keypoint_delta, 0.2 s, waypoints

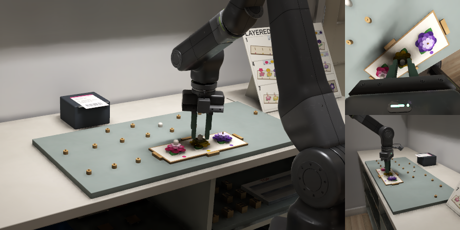R 105 541 1360, 0 100 0, 100 0 1, 26. Base. Camera 597, 2 34 94, 100 -5 0

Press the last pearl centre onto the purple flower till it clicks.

R501494500499500500499500500 B500500500
